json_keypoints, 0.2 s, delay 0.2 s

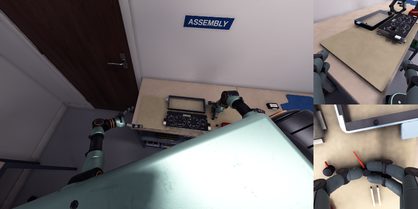R 345 -568 11, 4 -3 -100, 83 -56 5, 6, tips 0 -13 129, 12 9 130, -12 10 130. L 478 -5 78, 15 -89 -42, -99 -16 0, 126, tips 0 75 145, 12 -74 147, -12 -74 147. Base. Head -20 60. Camera 116 -25 828, 47 -17 -87, -34 -94 0
{"right": {"points": [340.2, -564.3, 130.6, 334.2, -560.8, 10.1, 355.4, -575.1, 11.4], "thumb": [0.0, -13.3, 129.0], "index": [11.5, 9.4, 130.2], "middle": [-11.5, 9.6, 130.3]}, "left": {"points": [460.3, 101.8, 128.9, 405.9, -17.2, 77.8, 550.1, 6.4, 78.1], "thumb": [0.0, 74.9, 145.2], "index": [11.5, -74.1, 146.5], "middle": [-11.5, -74.1, 146.5]}, "base": [0.0, 0.0, 0.000], "head": [-0.350, 1.046]}

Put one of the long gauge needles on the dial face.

{"right": {"points": [340.6, -564.5, 142.4, 337.0, -562.5, 22.0, 353.5, -573.7, 23.0], "thumb": [0.0, -10.2, 127.8], "index": [11.5, 7.4, 129.4], "middle": [-11.5, 7.7, 128.9]}, "left": {"points": [460.4, 101.7, 129.0, 406.0, -17.3, 77.9, 550.1, 6.3, 78.2], "thumb": [0.0, 75.2, 145.1]}, "base": [-0.1, 0.0, 0.000], "head": [-0.349, 1.046]}
